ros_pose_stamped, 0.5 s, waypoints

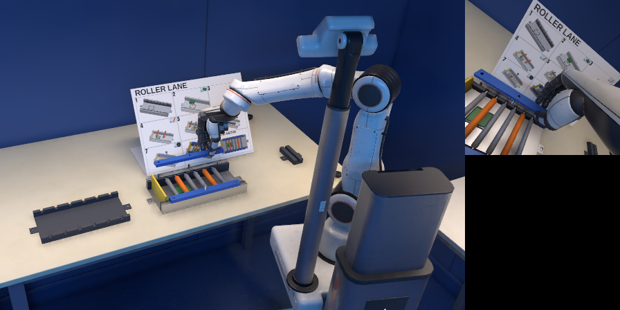R 444 354 108, -1 2 -100, 96 29 -1, 16, tips 21 47 176, 34 84 178, 9 84 177, -15 61 79, -31 59 72. Base. Camera -1006 612 1054, 81 -19 -55, -18 -98 7
pose: {position: {x: 0.4441, y: 0.3535, z: 0.1085}, orientation: {x: -0.596, y: -0.803, z: -0.004, w: 0.012}}
gripper: {position: 0.0157}
thumb: {thumb_x: 0.0213, thumb_y: 0.0471, thumb_z: 0.1763}
index: {index_x: 0.0340, index_y: 0.0841, index_z: 0.1779}
middle: {middle_x: 0.0095, middle_y: 0.0841, middle_z: 0.1774}
ring: {ring_x: -0.0147, ring_y: 0.0614, ring_z: 0.0794}
little: {little_x: -0.0311, little_y: 0.0591, little_z: 0.0722}
base: {forward: 0.0000, left: 0.0000, turn_left: 0.000}

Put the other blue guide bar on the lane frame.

pose: {position: {x: 0.4431, y: 0.3567, z: 0.0967}, orientation: {x: -0.595, y: -0.804, z: -0.008, w: 0.018}}
gripper: {position: 0.0009}
thumb: {thumb_x: 0.0231, thumb_y: 0.0686, thumb_z: 0.1696}
index: {index_x: 0.0319, index_y: 0.0727, index_z: 0.1741}
middle: {middle_x: 0.0087, middle_y: 0.0746, middle_z: 0.1735}
ring: {ring_x: -0.0150, ring_y: 0.0619, ring_z: 0.0789}
little: {little_x: -0.0304, little_y: 0.0590, little_z: 0.0723}
